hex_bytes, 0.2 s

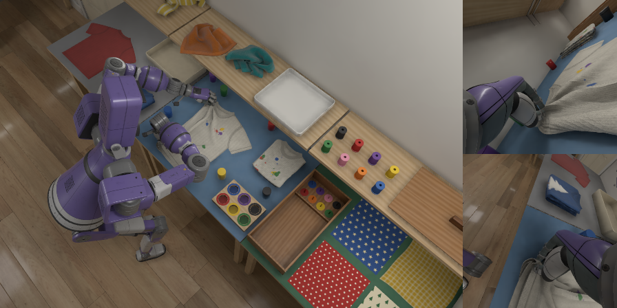R -329 1605 915, 15 94 -30, -42 34 84, 2, tips 16 42 122, 20 59 125, 4 59 125, -12 56 121. L -92 1605 1149, 43 90 9, -90 42 12, 1, tips 16 -44 121, 21 -59 124, 4 -60 124, -13 -60 122. Base. Camera 2353, 1 88 47, 100 -1 0

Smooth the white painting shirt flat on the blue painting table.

800800800800800800ABF7FB76381780986980A7FD849804800840804800800800800800800AC07F58968157FF7A68088037D28068007D67FE800800800
